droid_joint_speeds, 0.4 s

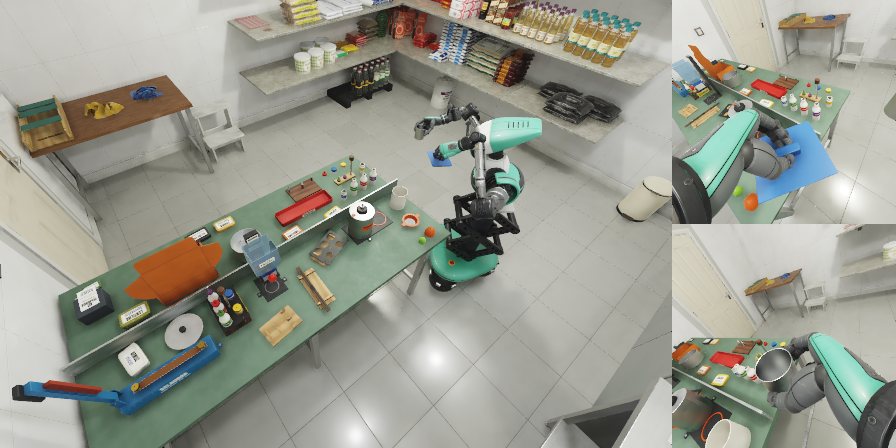R joints 126 78 -76 137 69 -69 125, 493 -162 1154, 52 68 -51, 79 -61 -1, 51, tips 16 13 124, 24 78 125, 6 79 125, -10 43 56, -22 42 51. L joints 132 57 -60 118 98 -99 85, 410 128 1209, 9 -40 -91, -98 -20 -1, 11, tips 14 -34 124, 23 -59 125, 6 -60 124, -10 -43 56, -22 -42 51. Torso joints 166. Base. Camera 763 1502 2216, 9 -63 -77, -99 -15 1

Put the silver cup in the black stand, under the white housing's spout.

[0.00, 0.00, 0.00, 0.00, 0.00, 0.00, 0.00, 0.63, 0.000, 0.000, 0.000, 0.000, 0.000, 0.000, 0.000, 0.000, 0.000, 0.000, 0.000, 0.000, 0.000, 0.000, 0.000, 0.00, 0.00, 0.00, 0.00, 0.00, 0.00, 0.00, 1.00, 0.000, 0.000, 0.000, 0.000, 0.000, 0.000, 0.000, 0.000, 0.000, 0.000, 0.000, 0.000, 0.000, 0.000, 0.000, 0.000, -0.060, 0.252, -0.253]
